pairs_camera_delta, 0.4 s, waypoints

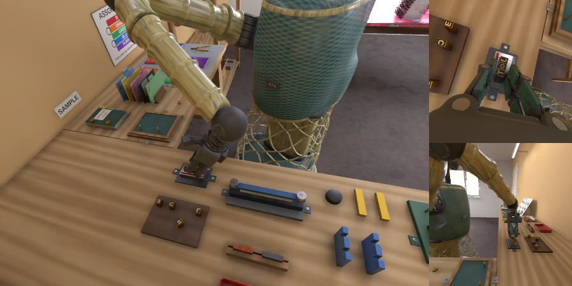R -58 73 687, -41 50 76, 27 -73 63, 28. Camera 612, -8 -67 -74

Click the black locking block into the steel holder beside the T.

position x=+0 y=-6 z=-5 rotation rx=+0.1 ry=+0.0 rz=+0.1 grip=+1
